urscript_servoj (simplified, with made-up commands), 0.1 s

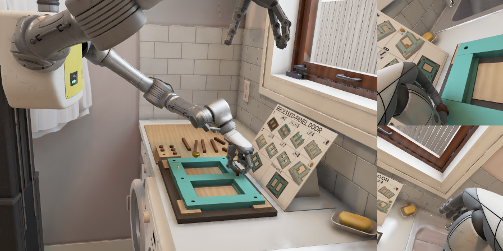R joints 79 74 -38 94 -104 96 -141, 626 -317 527, 0 0 -100, 99 -11 0, 104, tips 9 -10 133, 25 112 135, 7 113 135, -11 113 131. L joints 49 24 -61 87 34 -57 33, 688 -10 58, 0 0 -100, -80 60 0, 3, tips 18 -37 122, 19 -65 123, 7 -48 70, -11 -46 61. Torso joints 914. Base. Camera 423 -1147 560, 7 96 -28, 100 -6 5
right: servoj([1.3823, 1.2980, -0.6585, 1.6348, -1.8193, 1.6684, -2.4530])
right: rq_move(0)
right: set_thumb([0.009, -0.010, 0.133])
right: set_index([0.025, 0.112, 0.135])
right: set_middle([0.007, 0.113, 0.135])
right: set_ring([-0.011, 0.113, 0.131])
left: servoj([0.8482, 0.4263, -1.0716, 1.5250, 0.5940, -0.9961, 0.5832])
left: rq_move(247)
left: set_thumb([0.018, -0.037, 0.122])
left: set_index([0.019, -0.065, 0.123])
left: set_middle([0.007, -0.048, 0.070])
left: set_ring([-0.011, -0.046, 0.061])
set_torso([0.914])
set_base([0.000, 0.000, 0.0000])

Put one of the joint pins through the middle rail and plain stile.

right: servoj([1.3821, 1.2970, -0.6591, 1.6321, -1.8199, 1.6676, -2.4548])
left: servoj([0.8393, 0.4148, -1.0779, 1.4988, 0.5851, -0.9757, 0.5770])
left: rq_move(255)
left: set_thumb([0.021, -0.064, 0.110])
left: set_index([0.025, -0.040, 0.108])
left: set_middle([0.007, -0.048, 0.069])
left: set_ring([-0.011, -0.047, 0.061])
set_base([0.000, 0.000, 0.0001])
